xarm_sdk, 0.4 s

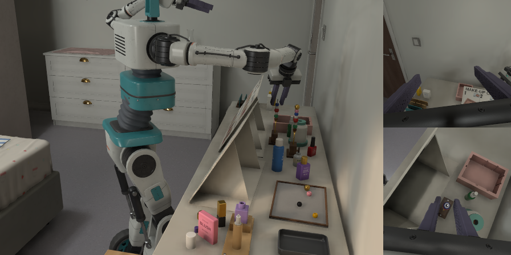R 584 -175 190, 12 43 -89, 96 -28 0, 31. L 444 255 570, 89 -35 -29, -32 -94 14, 128. Base. Camera -429 -1552 640, 38 87 -33, 92 -40 1
right.set_servo_cartesian([584.4, -174.6, 190.0, -179.8, -26.8, 73.7])
right.set_gripper_position(205)
left.set_servo_cartesian([444.1, 254.8, 570.2, 153.5, -71.1, 6.1])
left.set_gripper_position(850)
base.move(0.0, 0.0, 0.0)

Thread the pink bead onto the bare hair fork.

right.set_servo_cartesian([564.4, -207.2, 232.6, -179.9, -26.8, 70.7])
left.set_servo_cartesian([444.1, 254.9, 570.3, 153.5, -71.1, 6.1])
base.move(-0.2, -0.1, 0.0)
